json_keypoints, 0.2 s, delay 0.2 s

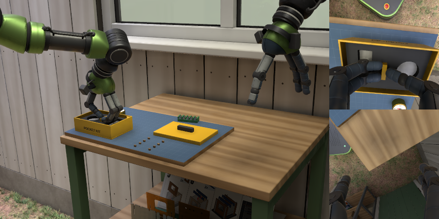R 644 -187 989, 0 0 -100, 100 0 0, 126, tips 0 -75 146, 12 74 147, -12 74 147. L 396 262 843, 0 0 -100, -45 90 0, 5, tips 0 11 128, 12 -11 130, -12 -11 130. Base. Camera 9 -823 1237, 46 84 -31, 87 -49 -4
{"right": {"points": [643.9, -187.4, 1109.4, 570.5, -187.4, 989.6, 716.6, -187.4, 989.2], "thumb": [0.0, -74.8, 145.6], "index": [11.5, 73.6, 146.7], "middle": [-11.5, 73.6, 146.7]}, "left": {"points": [395.7, 261.7, 963.0, 390.6, 272.9, 842.9, 401.9, 250.1, 843.0], "thumb": [0.0, 11.3, 127.7], "index": [11.5, -11.1, 130.2], "middle": [-11.5, -11.4, 130.2]}, "base": [0.0, 0.0, 0.000]}

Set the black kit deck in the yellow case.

{"right": {"points": [644.3, -187.4, 1109.3, 570.8, -187.2, 989.6, 716.9, -187.2, 989.1]}, "left": {"points": [395.9, 261.7, 967.0, 389.1, 276.1, 846.9, 403.8, 246.6, 847.0], "thumb": [0.0, 15.5, 128.3], "index": [11.5, -14.1, 130.2], "middle": [-11.5, -14.4, 130.2]}, "base": [0.0, 0.1, 0.000]}
